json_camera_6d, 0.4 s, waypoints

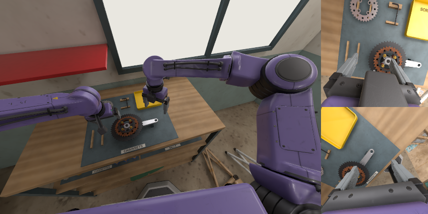R -22 1 533, 0 65 76, 91 32 -27, 94. L -259 57 530, -10 36 93, 96 -22 19, 94. Base. Head -7 50. Camera 593, 0 -65 -76
{"right": {"position": [-0.022, 0.001, 0.533], "rotation": [0.423, -0.690, 0.587, 0.906, 0.322, -0.274], "gripper": 0.094}, "left": {"position": [-0.259, 0.057, 0.530], "rotation": [-0.271, -0.907, 0.323, 0.957, -0.219, 0.189], "gripper": 0.094}, "base": [0.000, 0.000, 0.000], "head": [-0.126, 0.864]}

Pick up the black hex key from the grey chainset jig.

{"right": {"position": [-0.022, 0.001, 0.533], "rotation": [0.423, -0.691, 0.587, 0.906, 0.322, -0.274], "gripper": 0.094}, "left": {"position": [-0.260, 0.057, 0.530], "rotation": [-0.271, -0.907, 0.323, 0.957, -0.219, 0.189], "gripper": 0.094}, "base": [0.009, 0.000, 0.000], "head": [-0.126, 0.864]}
